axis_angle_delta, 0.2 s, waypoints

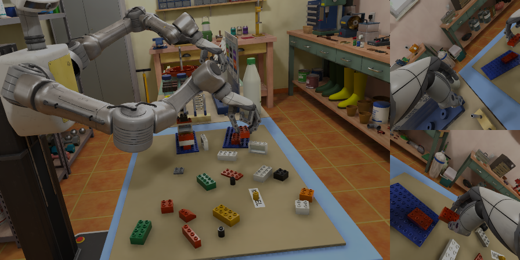R 747 -143 91, 0 0 -100, 100 -9 0, 25, tips 15 31 133, 27 72 135, 8 73 135, -11 47 60. L 683 199 228, 0 -1 -100, -98 21 0, 44, tips 14 -21 134, 26 -81 135, 7 -81 135, -11 -44 71. Base. Camera 575 -1170 520, 0 93 -37, 99 -4 -9

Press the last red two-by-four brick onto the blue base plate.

right position: -0.1 5.6 -0.4; rotation: -0.01 0.02 -1.00 3.0; gripper: 1.0; thumb: 0.5 3.9 -1.8; index: -0.4 -2.1 -0.7; middle: -0.1 -2.1 -0.9; ring: 0.0 0.0 0.0
left position: 0.0 0.0 0.0; gripper: 4.4; thumb: 0.0 0.1 0.0; index: 0.0 -0.1 0.0; ring: 0.0 0.0 -0.1
base: 0.0 0.0 0.0
